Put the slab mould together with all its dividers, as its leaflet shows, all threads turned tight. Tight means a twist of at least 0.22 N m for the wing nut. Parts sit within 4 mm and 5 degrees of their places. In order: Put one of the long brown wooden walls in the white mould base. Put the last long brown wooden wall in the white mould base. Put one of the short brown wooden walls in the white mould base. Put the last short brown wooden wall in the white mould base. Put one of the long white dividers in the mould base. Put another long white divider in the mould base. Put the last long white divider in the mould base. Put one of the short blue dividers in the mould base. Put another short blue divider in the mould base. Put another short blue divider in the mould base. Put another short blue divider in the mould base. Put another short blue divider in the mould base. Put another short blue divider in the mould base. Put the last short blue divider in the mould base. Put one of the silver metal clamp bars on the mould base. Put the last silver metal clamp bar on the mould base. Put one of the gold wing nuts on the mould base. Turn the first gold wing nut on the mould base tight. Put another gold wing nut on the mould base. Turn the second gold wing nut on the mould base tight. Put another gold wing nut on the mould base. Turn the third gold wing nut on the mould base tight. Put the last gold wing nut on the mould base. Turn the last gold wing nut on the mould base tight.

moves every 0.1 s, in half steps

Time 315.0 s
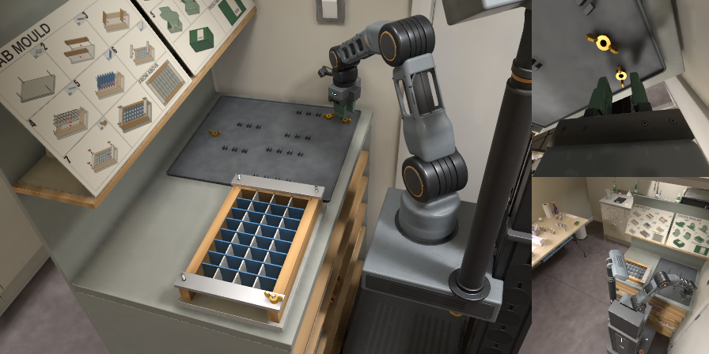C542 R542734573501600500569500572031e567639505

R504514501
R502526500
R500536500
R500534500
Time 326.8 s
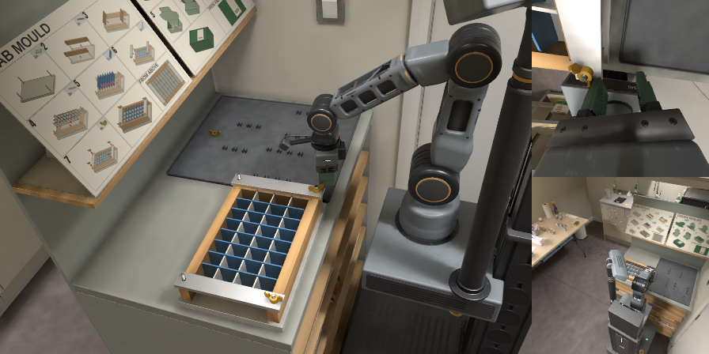C542 R520721488500600500501500600046e591629465

R508500483
hold
hold
R488500482500498500500
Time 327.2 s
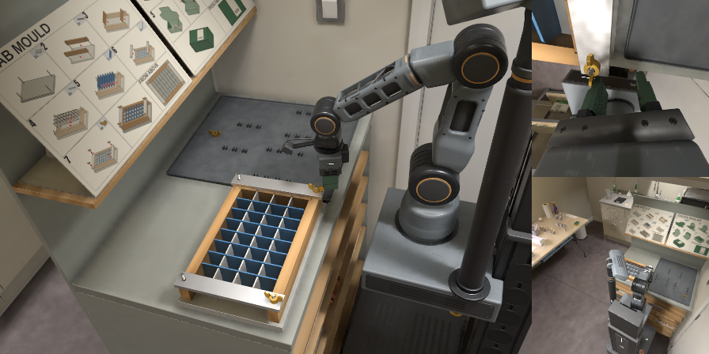C542 R521721485501600500500500600046e593629465

R476500466500496500500
R459500474500496500500
R453500490500496500500
R467502489
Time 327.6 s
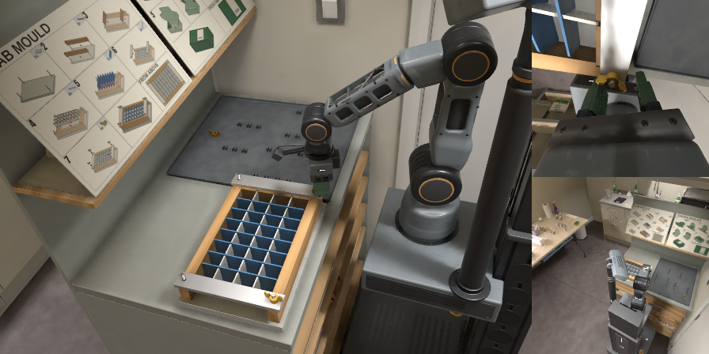C542 R515721480501600500497500600046e586628468

R488504484
R502504488
hold
hold
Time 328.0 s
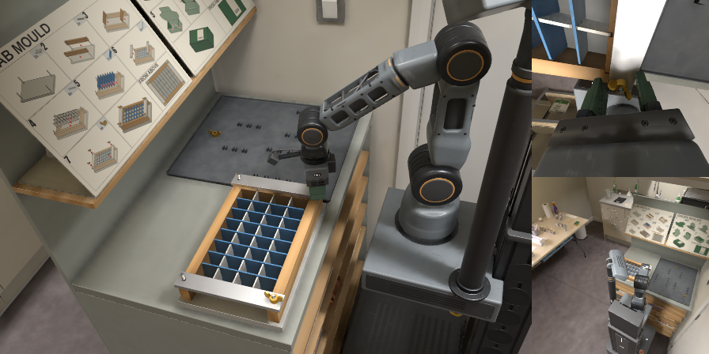C542 R512722478501600500497500600046e585628468

R500498502500500500474
hold
R500500500
hold
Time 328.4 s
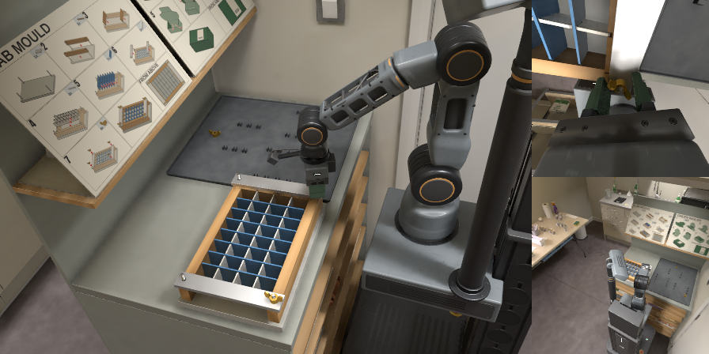C542 R512722478501600500497500600037e585628468

hold
hold
hold
hold
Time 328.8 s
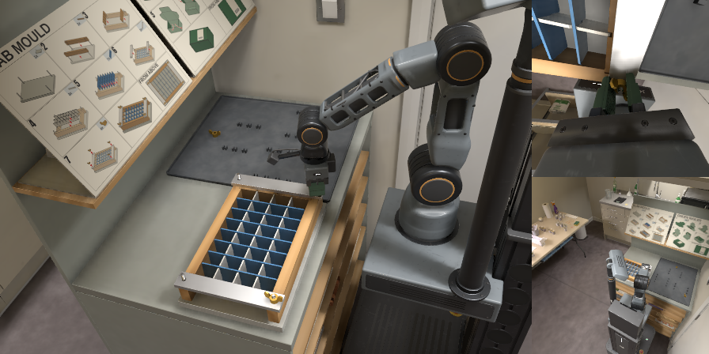C542 R512722478501600500497500600020e585628468

R500500500500534500500
R500500500500570500500
R500500500500582500500
R500500500500582500500
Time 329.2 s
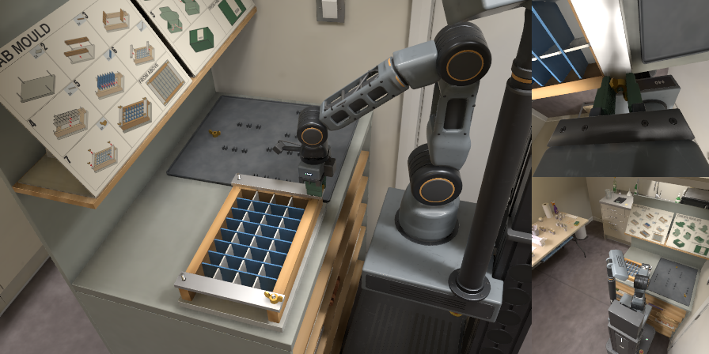C542 R512722478501600500545499589021e585628468

R500500500500584500500
R500500500500582500500
R500500500500582500500
R500500500500582500500
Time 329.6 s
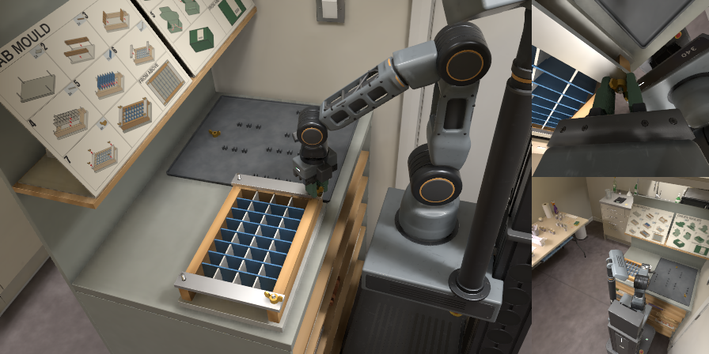C542 R512722478501600500589499546022e585628468

R500500500500582500500
R500500500500578500500
R500500500500548500500
R500500500500518500500
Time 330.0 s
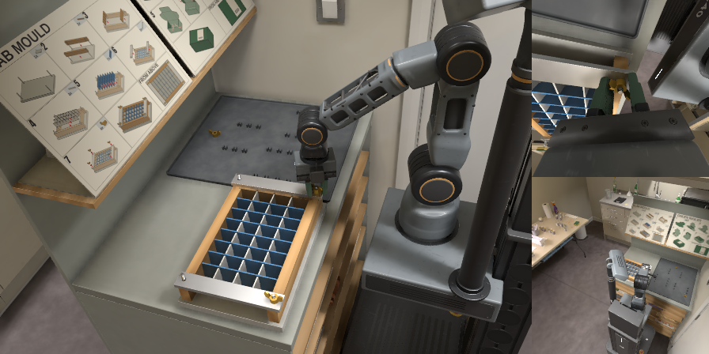C542 R512722478501600500600499505027e585628468

hold
R500500502500504500492
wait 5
R500500502500504500510
R500500502500504500508
hold
hold
